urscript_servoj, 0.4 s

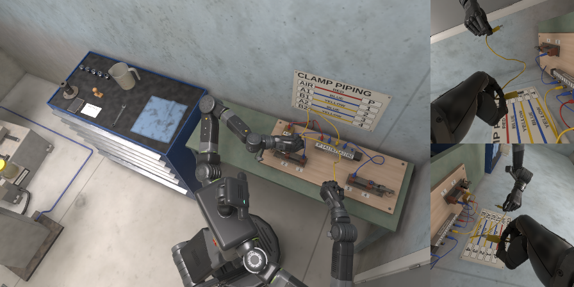R joints 102 68 -72 118 127 -32 -93, 477 -124 311, 84 44 -32, -42 90 14, 0, tips 18 38 107, 19 52 108, 6 46 63, -10 43 56, -22 42 51. L joints 127 56 -95 137 39 -56 13, 476 126 310, 93 18 -32, -26 95 -20, 0, tips 17 -38 106, 19 -52 109, 7 -45 63, -10 -43 55, -22 -42 51. Torso joints 235. Base. Camera 11 -393 1594, 8 48 -87, 88 -45 -16
servoj([1.7785, 1.1836, -1.2535, 2.0557, 2.2113, -0.5591, -1.6256]) # right
rq_move(255) # right
set_thumb([0.018, 0.038, 0.107]) # right
set_index([0.019, 0.052, 0.108]) # right
set_middle([0.006, 0.046, 0.063]) # right
set_ring([-0.010, 0.043, 0.056]) # right
set_little([-0.022, 0.042, 0.051]) # right
servoj([2.2209, 0.9860, -1.6506, 2.3951, 0.6821, -0.9802, 0.2218]) # left
rq_move(255) # left
set_thumb([0.017, -0.038, 0.106]) # left
set_index([0.019, -0.052, 0.109]) # left
set_middle([0.007, -0.045, 0.063]) # left
set_ring([-0.010, -0.043, 0.055]) # left
set_little([-0.022, -0.042, 0.051]) # left
set_torso([0.235])
set_base([0.000, 0.000, 0.0000])

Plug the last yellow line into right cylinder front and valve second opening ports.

servoj([1.7782, 1.1839, -1.2528, 2.0558, 2.2112, -0.5591, -1.6265]) # right
rq_move(254) # right
set_thumb([0.019, 0.049, 0.100]) # right
set_index([0.021, 0.041, 0.101]) # right
set_ring([-0.011, 0.043, 0.056]) # right
set_thumb([0.019, -0.050, 0.100]) # left
set_index([0.022, -0.041, 0.101]) # left
set_middle([0.007, -0.045, 0.062]) # left
set_little([-0.021, -0.041, 0.051]) # left
set_base([0.000, -0.001, -0.0001])
